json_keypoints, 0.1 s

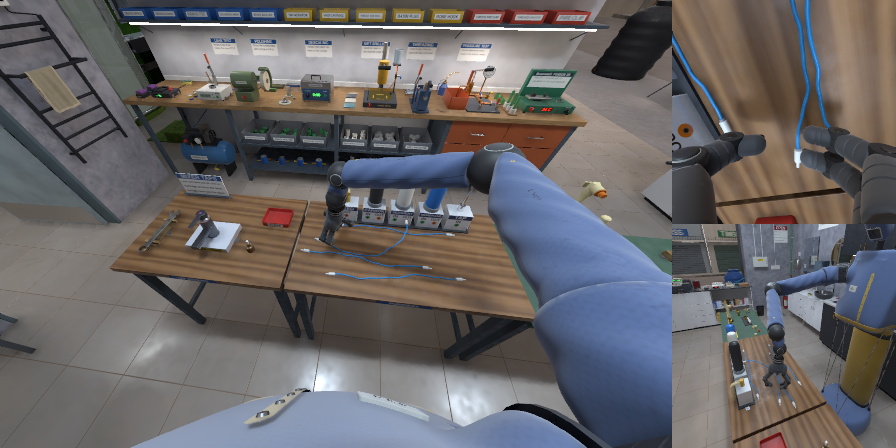R 800 43 63, 16 6 -99, -88 46 -12, 40, tips 0 -32 159, 15 31 160, -15 31 161. Base. Camera 138 -1 858, 67 3 -74, 4 -100 0
{"arm": {"points": [780.5, 35.7, 181.0, 826.3, 28.9, 66.2, 773.1, 56.6, 59.3], "thumb": [0.0, -32.3, 158.8], "index": [15.2, 30.6, 160.1], "middle": [-15.2, 30.6, 160.6]}, "base": [0.0, 0.0, 0.000]}

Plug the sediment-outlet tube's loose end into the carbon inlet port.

{"arm": {"points": [794.8, 73.4, 167.0, 828.9, 64.6, 48.4, 773.3, 87.2, 45.9], "thumb": [0.0, -31.6, 158.1], "index": [15.2, 30.8, 160.7], "middle": [-15.2, 30.5, 160.7]}}
